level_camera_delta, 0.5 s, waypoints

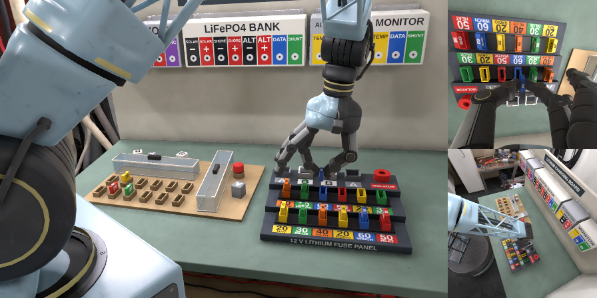R 196 411 776, -12 99 2, -97 -13 23, 1, tips 0 -13 174, 30 94 176, 0 12 177, -30 100 175. Camera 527, -3 41 91, 100 6 0

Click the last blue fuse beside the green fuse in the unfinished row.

R506522500500499500499t500533480i500500500m500449462r500500500
